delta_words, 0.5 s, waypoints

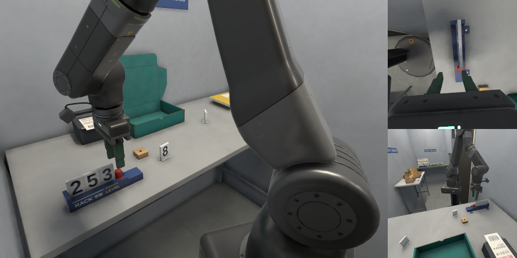R -196 333 479, 0 100 0, -67 0 74, 45. Camera 448, 2 45 89, 100 -4 0

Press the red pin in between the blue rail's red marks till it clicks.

R right 28 up 7 near 84 tipaway 0
